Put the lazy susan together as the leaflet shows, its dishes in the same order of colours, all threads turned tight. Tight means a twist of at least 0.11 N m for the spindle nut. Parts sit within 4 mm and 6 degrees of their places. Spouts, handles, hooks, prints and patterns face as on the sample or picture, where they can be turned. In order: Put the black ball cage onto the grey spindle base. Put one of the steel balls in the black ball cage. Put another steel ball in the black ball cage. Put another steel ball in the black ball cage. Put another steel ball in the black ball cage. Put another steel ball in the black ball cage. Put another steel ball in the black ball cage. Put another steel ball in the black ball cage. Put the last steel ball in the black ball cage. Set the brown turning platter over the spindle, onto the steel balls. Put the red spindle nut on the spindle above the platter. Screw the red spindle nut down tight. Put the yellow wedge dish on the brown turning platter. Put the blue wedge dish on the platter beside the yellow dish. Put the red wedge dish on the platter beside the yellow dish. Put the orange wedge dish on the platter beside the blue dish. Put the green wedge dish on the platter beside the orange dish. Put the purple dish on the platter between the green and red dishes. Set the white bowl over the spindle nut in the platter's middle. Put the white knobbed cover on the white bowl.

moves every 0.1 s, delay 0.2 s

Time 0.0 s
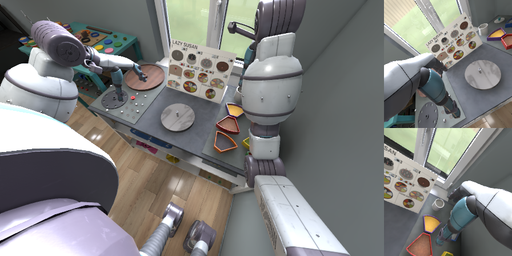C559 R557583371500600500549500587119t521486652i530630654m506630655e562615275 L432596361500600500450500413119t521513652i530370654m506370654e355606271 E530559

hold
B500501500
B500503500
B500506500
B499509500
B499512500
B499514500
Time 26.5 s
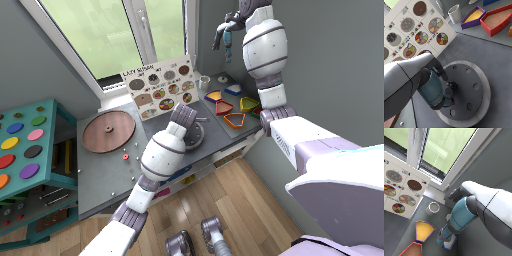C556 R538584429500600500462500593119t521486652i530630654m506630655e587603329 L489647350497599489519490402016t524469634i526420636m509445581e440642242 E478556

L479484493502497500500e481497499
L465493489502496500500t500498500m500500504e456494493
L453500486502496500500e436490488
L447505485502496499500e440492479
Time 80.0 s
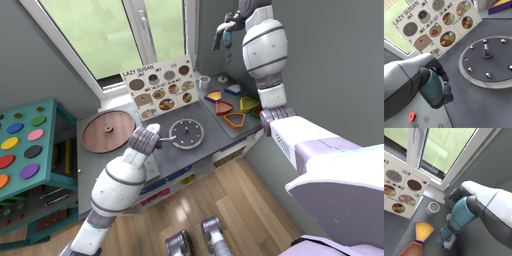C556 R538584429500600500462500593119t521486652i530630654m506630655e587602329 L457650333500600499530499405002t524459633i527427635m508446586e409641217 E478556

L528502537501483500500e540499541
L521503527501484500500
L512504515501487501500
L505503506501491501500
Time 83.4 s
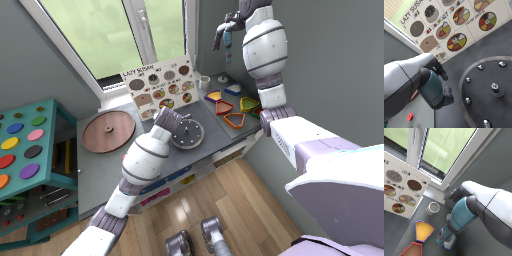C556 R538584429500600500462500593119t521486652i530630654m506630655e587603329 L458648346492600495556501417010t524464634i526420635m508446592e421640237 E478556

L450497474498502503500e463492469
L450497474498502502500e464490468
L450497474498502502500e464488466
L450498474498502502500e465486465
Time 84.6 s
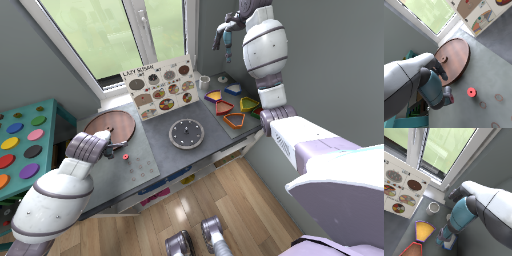C556 R538584429500600500462500593119t521486652i530630654m506630655e587603329 L395645314481598490548500412010t524464634i526420635m508446592e377622192 E478556

L451500474499503503500
L451501474498503504500
L456502477498504504500
L463503480498504504500
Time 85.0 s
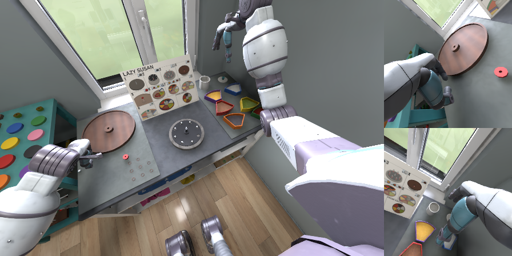C556 R538584429500600500462500593119t521486652i530630654m506630655e587603329 L375645303477597489545500410010t524463634i526420635m508446592e366608175 E478556

L474503486498503504500
L485504492498503504500
L493503496499502503500
L497502498500501502500
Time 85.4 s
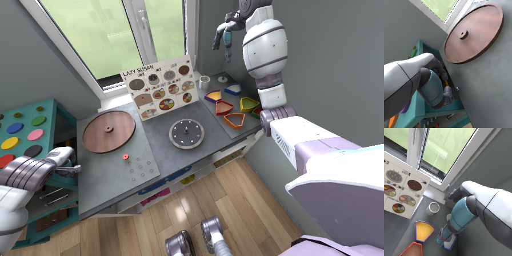C556 R538584429500600500462500593119t521486652i530630654m506630655e587603329 L359645294471595487540500408010t524463634i526420635m508446592e360595164 E478556

hold
hold
hold
hold
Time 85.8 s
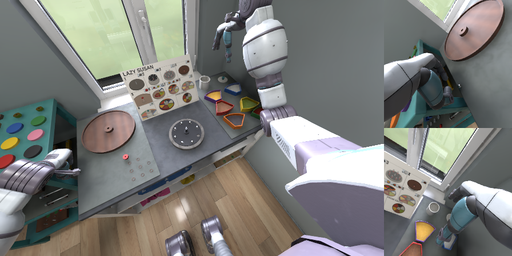C556 R538584429500600500462500593119t521486652i530630654m506630655e587602329 L357646293468594487538501407010t524463634i526420635m508446592e359593163 E478556

hold
L500505500499501501500
L500512500
L500520500
L500524500
L500525500
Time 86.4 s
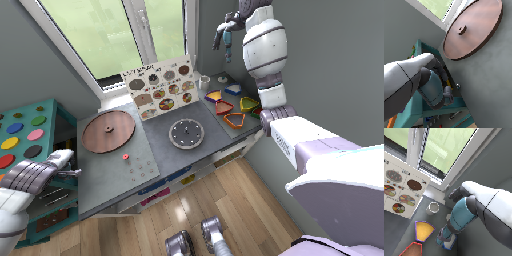C556 R538584429500600500462500593119t521486652i530630654m506630655e587602329 L357649293467593487537500407010t524463634i526420635m508446592e360594163 E478556

L500522500
L500517500e503504500
L501511500e501501500
L500505500e501500500
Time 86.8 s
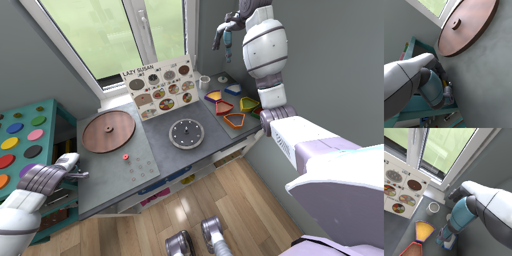C556 R538584429500600500462500593119t521486652i530630654m506630655e587602329 L357659293467593487537500407010t524463634i526420635m508446592e363599163 E478556

Le501501499
hold
hold
L499500500t500498500i500501501
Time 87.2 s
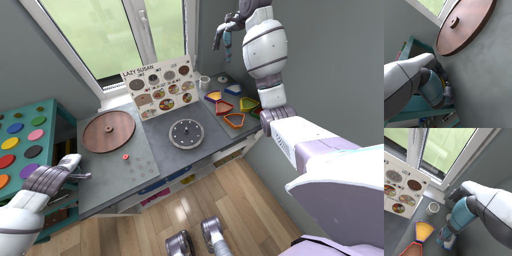C556 R538584429500600500462500593119t521486652i530630654m506630655e587602329 L357661294467593487537500407010t524463634i526420635m508446592e363599163 E478556

Lt500495500i500505501
Li500505500
L499501499t500496500i501505500
Li501505500
L500501500t500498500i501505500
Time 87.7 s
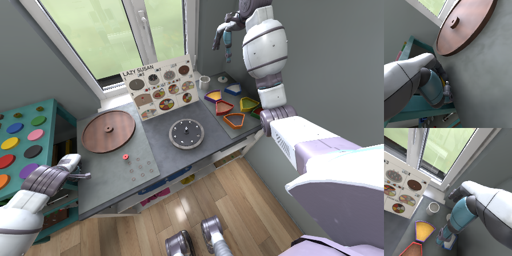C556 R538584429500600500462500593119t521486652i530630654m506630655e587603329 L356661293467593487537500407004t524459634i526424636m508446592e363599163 E478556

Lt500501499i500501499
Lt501500499m500500498
Lt501500498m500500496
L500501500t500497499i500503500
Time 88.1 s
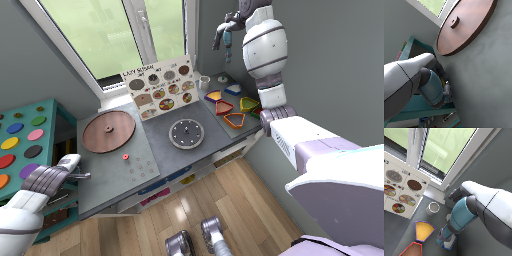C556 R538584429500600500462500593119t521486652i530630654m506630655e587603329 L356661293467593487537500407003t524459634i527427635m508446592e363599163 E478556

Lm500500496
L500500500m500500497
L500500500
Lt501498499
